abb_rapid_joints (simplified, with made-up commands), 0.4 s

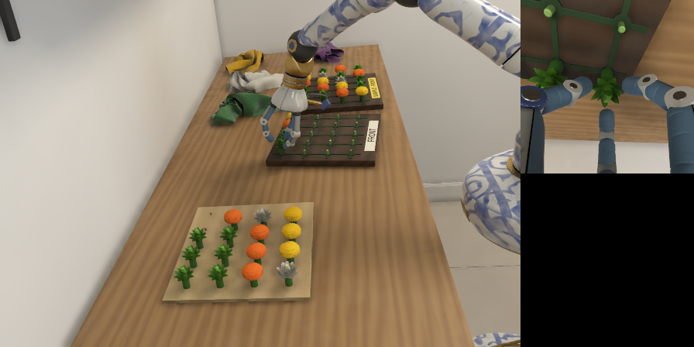R joints 29 51 -6 73 21 44 -111, 616 -307 65, 30 2 -95, 41 90 14, 36, tips 0 -26 146, 23 13 146, -23 13 145. Torso joints 512. Base. Camera 469 1045 663, 14 -88 -45, -99 -10 -11
MoveAbsJ [29.4,51.1,-6.0,73.1,21.5,43.6,-111.1], v10, fine, tool0;
g_MoveTo 36.2;
Set_thumb [0.0,-26.1,145.9];
Set_index [22.7,13.0,145.7];
Set_middle [-22.8,12.6,145.4];
Set_torso [512.0];
Set_base [0.0,0.0,0.0];

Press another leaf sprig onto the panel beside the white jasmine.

MoveAbsJ [28.1,49.6,-6.9,73.2,21.6,45.0,-110.2], v40, fine, tool0;
g_MoveTo 40.7;
Set_thumb [0.0,-28.6,146.2];
Set_index [24.0,14.1,145.8];
Set_middle [-24.6,13.8,146.0];
Set_base [0.1,0.2,0.0];
